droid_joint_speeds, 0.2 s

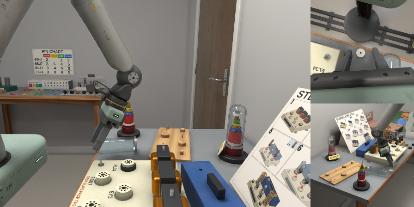R joints -20 24 4 126 0 59 4, 309 124 877, -44 -16 -88, -35 94 0, 47. Torso joints 482. Camera 458 -465 1125, 5 98 -21, 100 -4 2

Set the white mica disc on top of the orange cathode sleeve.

[0.06, 0.27, -0.04, 0.11, -0.02, -0.38, -0.06, 0.57, 0.000]
